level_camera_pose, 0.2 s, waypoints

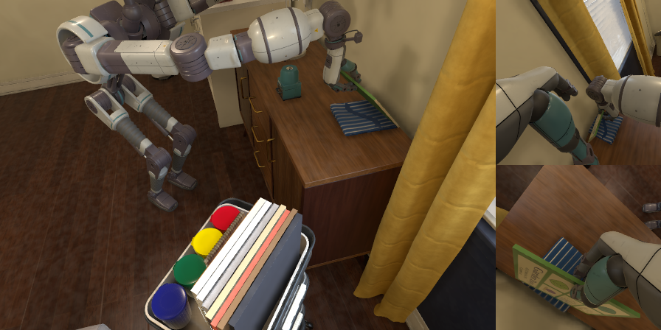R 324 599 975, 73 64 24, -61 77 -19, 3, tips 21 43 153, 30 66 154, 6 67 153. L 75 248 1128, 21 97 -14, -82 26 51, 119, tips 22 14 152, 30 -130 154, 6 -130 154. Camera 763, -5 71 71, 100 8 0
R581650494573564524439577481003t500500500i500500500m500500500 L519562532521597486418526551119t500500500i500500500m500500500

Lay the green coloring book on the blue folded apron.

R579655492574563524440577481004i500501500m500501500
